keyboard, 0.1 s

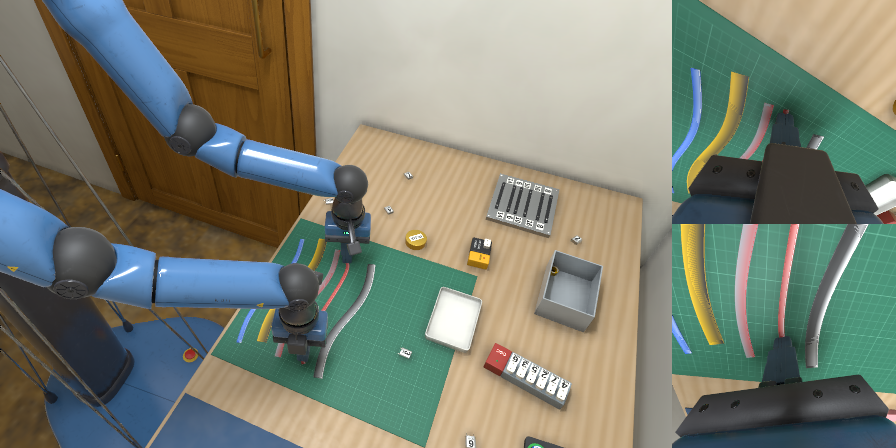R -65 895 465, 0 100 0, 99 0 -11, 0. L 25 895 706, 0 100 0, 100 0 -6, 0. Base. Camera 907, 0 74 67, 100 0 0

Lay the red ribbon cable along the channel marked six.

R> r3 L> d1 r4
